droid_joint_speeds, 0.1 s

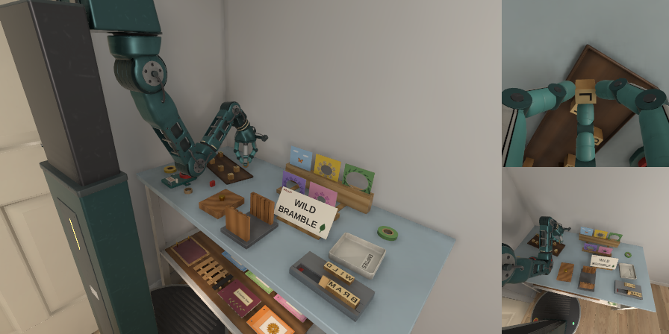R joints -1 18 114 -13 -95 -166, 500 -18 71, -2 -1 -100, -95 32 1, 19, tips 0 -20 152, 18 10 153, -11 6 152. Torso joints 631. Camera -330 -689 538, 72 55 -42, 62 -79 2

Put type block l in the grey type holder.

[0.46, 0.45, -0.26, -0.40, -0.39, 0.32, 0.97, 0.000, 0.000, 0.000, 0.000, 0.000, 0.000, 0.000, 0.000, 0.000, 0.000]
